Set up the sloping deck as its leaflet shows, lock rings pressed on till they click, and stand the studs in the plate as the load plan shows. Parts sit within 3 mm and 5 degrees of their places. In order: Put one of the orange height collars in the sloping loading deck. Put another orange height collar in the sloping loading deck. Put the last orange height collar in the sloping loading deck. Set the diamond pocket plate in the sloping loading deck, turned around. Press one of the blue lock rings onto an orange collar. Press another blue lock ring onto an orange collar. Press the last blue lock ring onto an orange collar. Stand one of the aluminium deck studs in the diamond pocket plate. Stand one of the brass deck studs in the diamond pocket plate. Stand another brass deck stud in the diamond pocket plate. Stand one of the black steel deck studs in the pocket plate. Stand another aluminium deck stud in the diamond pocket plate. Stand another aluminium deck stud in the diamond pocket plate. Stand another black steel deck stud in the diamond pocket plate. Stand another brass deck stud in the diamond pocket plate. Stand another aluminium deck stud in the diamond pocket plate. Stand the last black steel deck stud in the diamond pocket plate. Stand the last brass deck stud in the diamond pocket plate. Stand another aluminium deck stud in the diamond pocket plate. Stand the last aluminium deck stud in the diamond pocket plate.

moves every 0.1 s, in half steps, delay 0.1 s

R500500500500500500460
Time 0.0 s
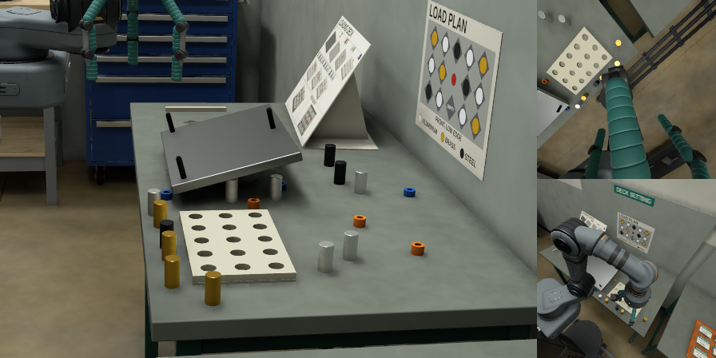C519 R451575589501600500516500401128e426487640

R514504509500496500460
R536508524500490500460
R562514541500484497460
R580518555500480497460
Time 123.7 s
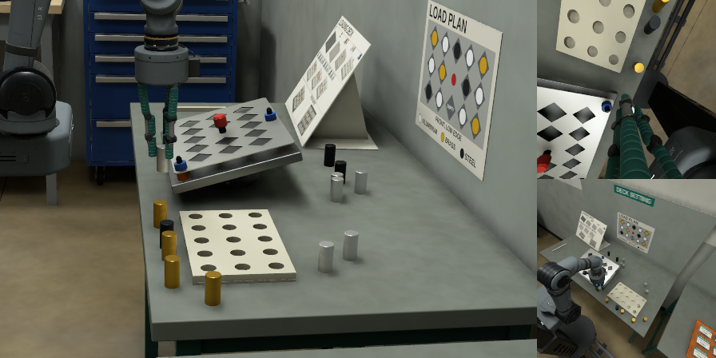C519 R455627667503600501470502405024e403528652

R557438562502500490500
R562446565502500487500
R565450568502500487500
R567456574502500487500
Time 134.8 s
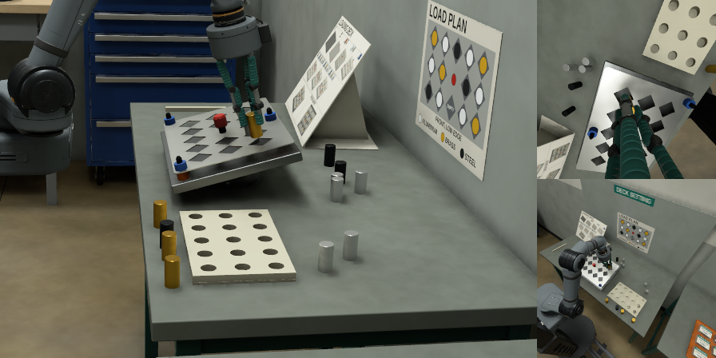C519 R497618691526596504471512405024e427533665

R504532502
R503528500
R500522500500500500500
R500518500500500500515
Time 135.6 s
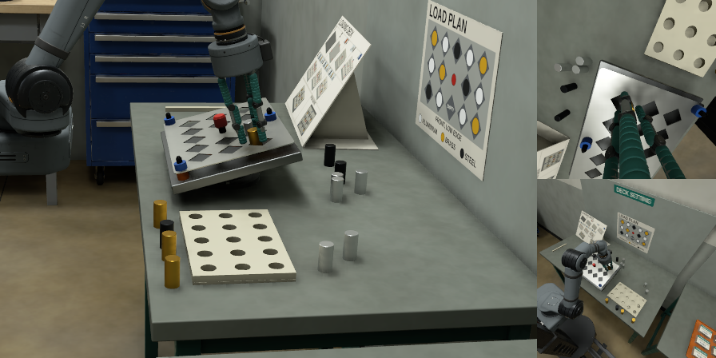C519 R498626691526597504471512405034e430535666

hold
R490466498
R481436491500500500503
R474438459500500503500
R469462425498500507500
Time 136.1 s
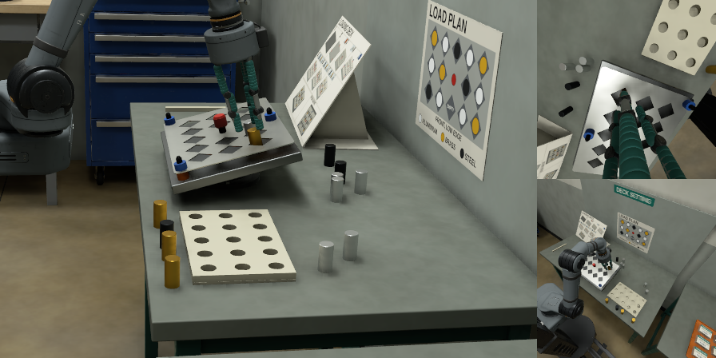C519 R495618690526597505472512405037e426533664

R471490400498500510500
R471506391498500507500
R470514390498500507500
R470514392497500508500
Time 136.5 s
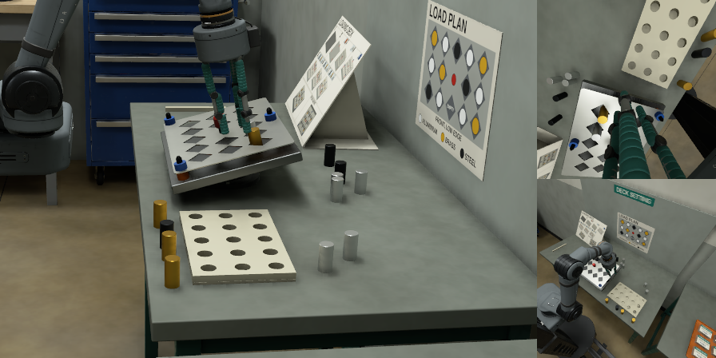C519 R489616669521598504471510405038e419530656

R471514394498502510500
R472514393498502510500
R471514391497500508500
R471514391497500508500e496512460
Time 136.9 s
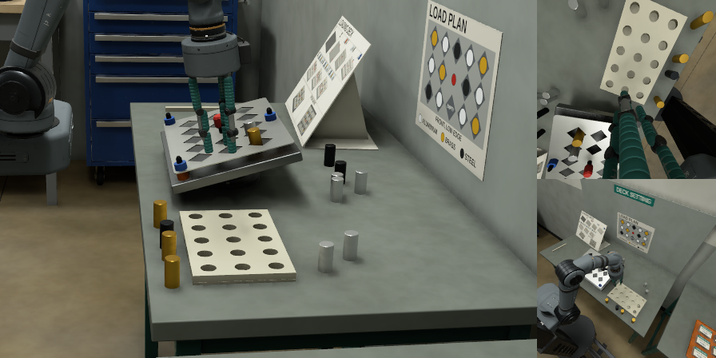C519 R482619646515599503470507405037e416531648

R471514391498500507500
R471514391498500507500
R472514393497500508500
R472514393497502508500
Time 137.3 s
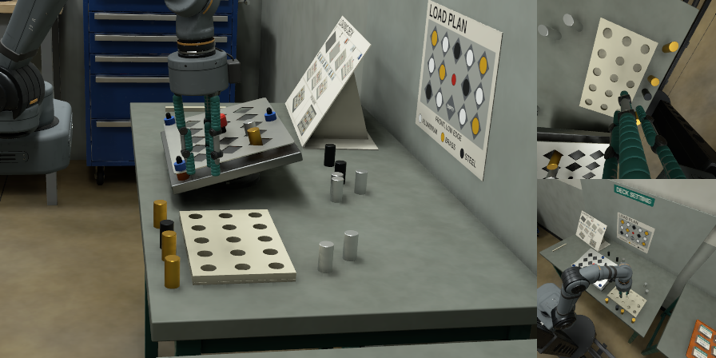C519 R476622623509600502470505405037e416533639

R471514394497502508500
R470514392498500507500
R472514393498500507500
R474516397497500508500
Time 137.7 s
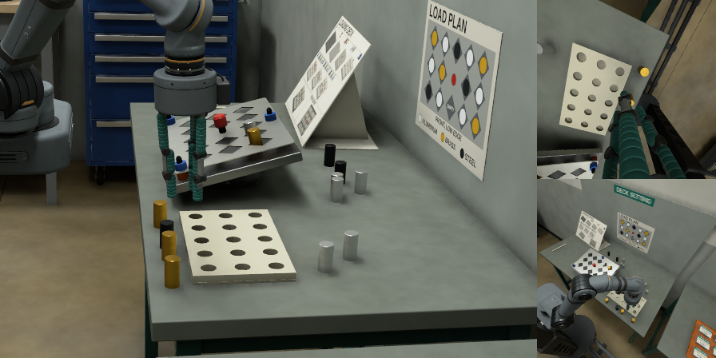C519 R470625600503600502470503405037e419537629

R478528420
R485540448497500503500
R493542477e504522480
R499538493
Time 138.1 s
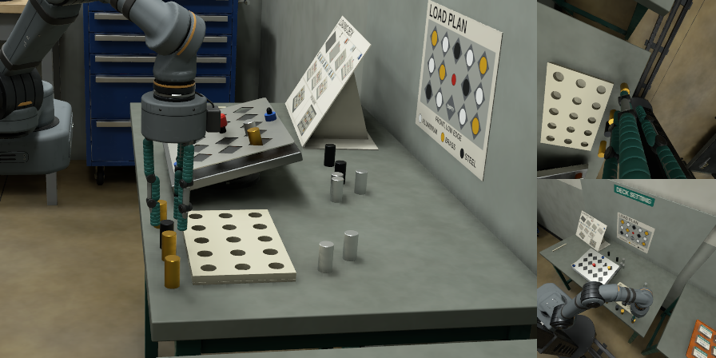C519 R466632585500600501470501405038e422543620

R500522500
hold
R501500501
hold
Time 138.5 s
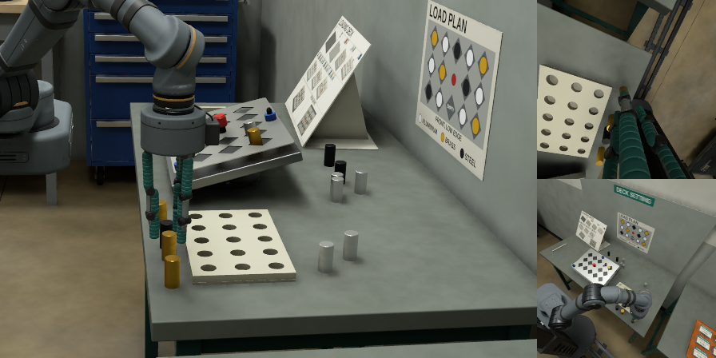C519 R466636585500600500470500405038e422545618

hold
R503522503
R506544503
R504552502
R503548500
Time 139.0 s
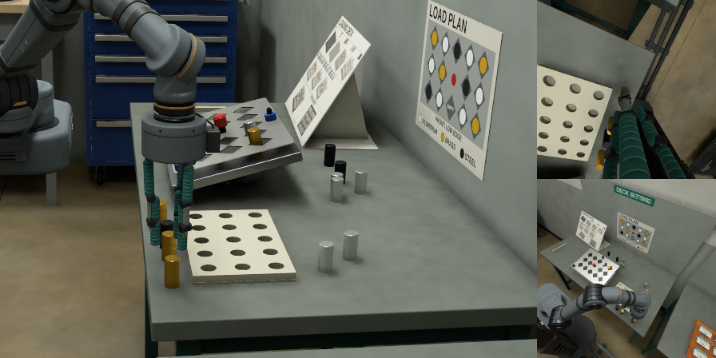C519 R466640585500600500470500405037e424546618

R500542500
R500534500
R500518500
hold
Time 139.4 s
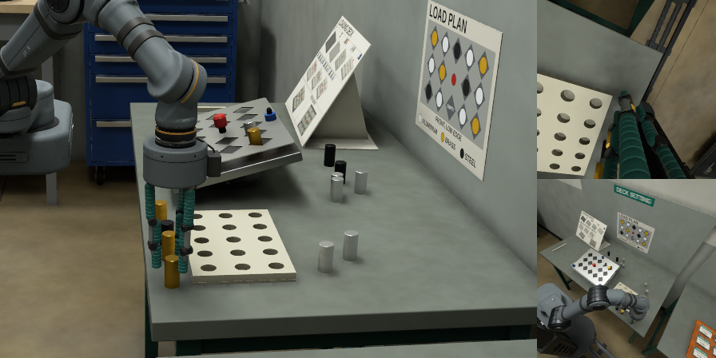C519 R467650585500600500470500405037e426550616

hold
R500500500500500500477
hold
R500500500
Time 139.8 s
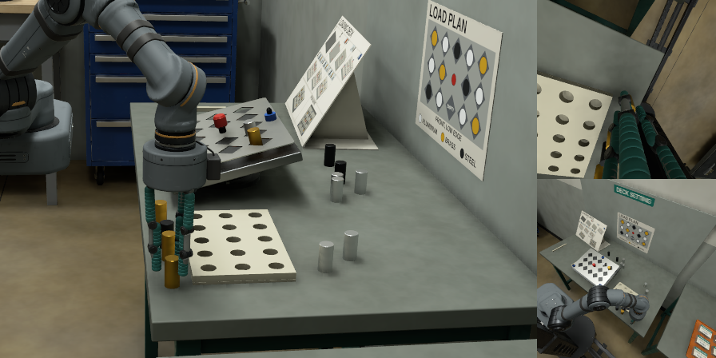C519 R467650585500600500470500405037e426550616

hold
hold
hold
hold
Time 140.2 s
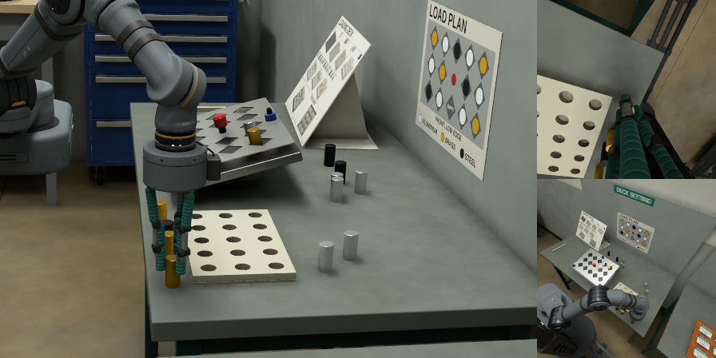C519 R467650585500600500470500405025e426550616

hold
R500466508
R502434523
R506430557500500497500
